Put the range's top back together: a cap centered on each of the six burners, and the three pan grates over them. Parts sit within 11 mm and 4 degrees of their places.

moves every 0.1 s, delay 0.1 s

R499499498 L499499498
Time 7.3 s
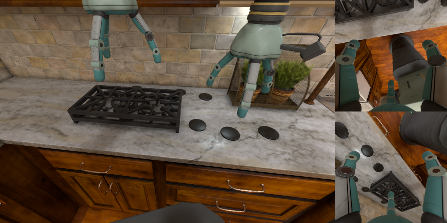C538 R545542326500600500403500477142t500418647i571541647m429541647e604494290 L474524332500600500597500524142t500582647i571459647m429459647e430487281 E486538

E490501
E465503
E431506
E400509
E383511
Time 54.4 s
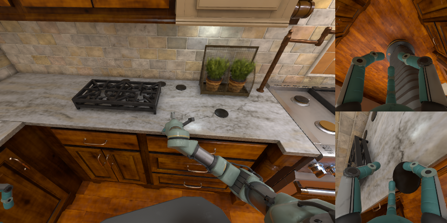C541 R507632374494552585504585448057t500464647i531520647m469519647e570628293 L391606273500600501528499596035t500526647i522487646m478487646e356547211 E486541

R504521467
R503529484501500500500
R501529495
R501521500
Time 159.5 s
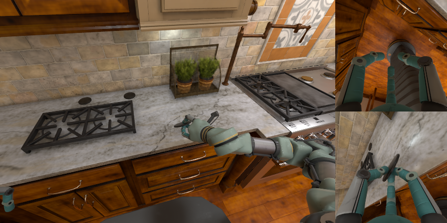C541 R521613357462553576523585452002t500485646i505503646m494503646e612590303 L390609272500600500528500596036t500526647i522487646m478487646e355549210 E486541

Rt500514493i481489486m518489487
Rt500515492i480488485m519489486
Ri479488484m520488485 B500499500
Rt500516491i479487483m521488484 B500496500
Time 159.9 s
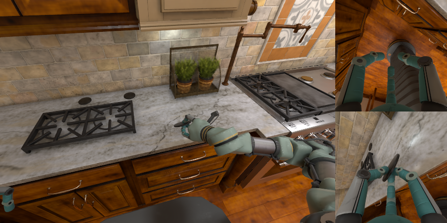C541 R521612357462553576523585452002t500486646i505503646m494503646e612590303 L390609272500600500528500596036t500526647i522487646m478487646e356549210 E486541

Rt500517490i478487482m522487483 B500492500
Rt500518490i477486481m523487482 B500487500
Ri476486481m524486481 B500482500
Rt500519489i475485479m524486480 B500477500
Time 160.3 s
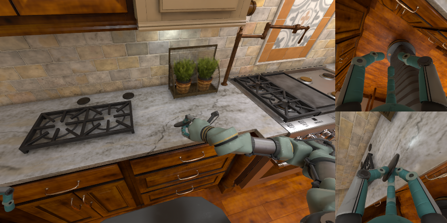C541 R521612358462553576523585453001t500486646i505503646m494503646e613590303 L390609272500600500528500596036t500526647i522487646m478487646e356549211 E486541

Rm525485480 B500473500
B500469500
B500465500
B500461500
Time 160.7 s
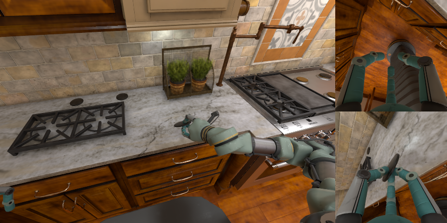C541 R521612358463553576523585452001t500486646i505503646m495503646e613590303 L390609272500600500528500596036t500526647i522487646m478487646e356549211 E486541

B500457500
B500453500
B500449500
B500445500
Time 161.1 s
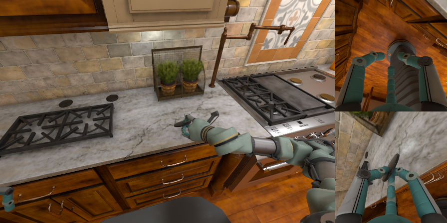C541 R521612357462553576523585452001t500486646i505503646m495503646e613590303 L390609272500600500528500596036t500526647i522487646m478487646e356549211 E486541

B500442500
B500440500
B500437500
B500434500
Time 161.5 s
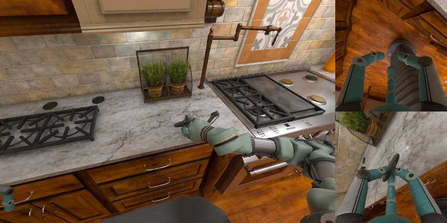C541 R521612357462553576523585452001t500486646i505503646m495503646e612590303 L390609272500600500528500596036t500526647i522487646m478487646e356549210 E486541

B500431500
B500429500
B500427500
B500426500
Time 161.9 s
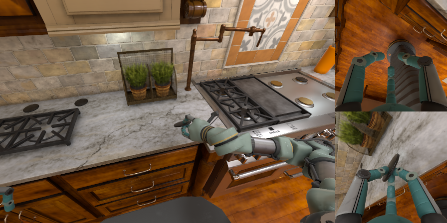C541 R521612357462553576523585452001t500486646i505503646m495503646e612590303 L390609272500600500528500596036t500526647i522487646m478487646e356549210 E486541

B501425500
B501423500
B500422500
B500422500
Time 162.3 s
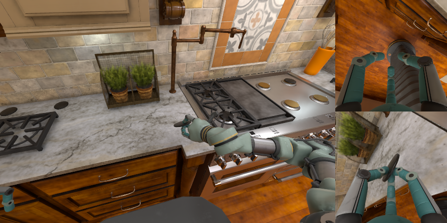C541 R521612357462553576523585452001t500486646i505503646m495503646e612590303 L390609272500600500528500596036t500526647i522487646m478487646e356549210 E486541

B500422500
B500421500
B500422500
B500422500
